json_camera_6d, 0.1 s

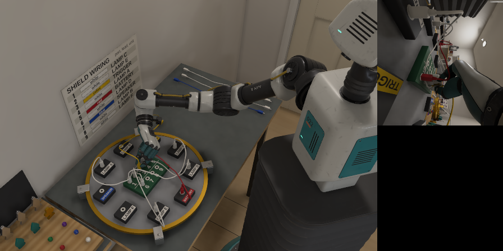R -175 139 1312, -46 89 -2, 74 37 -55, 1, tips 14 34 124, 16 56 126, 6 45 62, -10 43 56, -22 42 51. Base. Camera 1142, 0 -69 -72
{"arm": {"position": [-0.175, 0.139, 1.312], "rotation": [0.484, 0.271, 0.832, 0.744, 0.374, -0.554], "gripper": 0.001, "thumb": [0.014, 0.034, 0.124], "index": [0.016, 0.056, 0.126], "middle": [0.006, 0.045, 0.062], "ring": [-0.010, 0.043, 0.056], "little": [-0.022, 0.042, 0.051]}, "base": [0.000, 0.000, 0.000]}

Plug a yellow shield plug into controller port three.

{"arm": {"position": [-0.176, 0.144, 1.318], "rotation": [0.483, 0.270, 0.833, 0.744, 0.375, -0.553], "gripper": 0.000, "thumb": [0.016, 0.047, 0.120], "index": [0.018, 0.042, 0.121], "middle": [0.006, 0.045, 0.062], "ring": [-0.010, 0.043, 0.056], "little": [-0.021, 0.041, 0.051]}, "base": [0.000, 0.000, 0.000]}
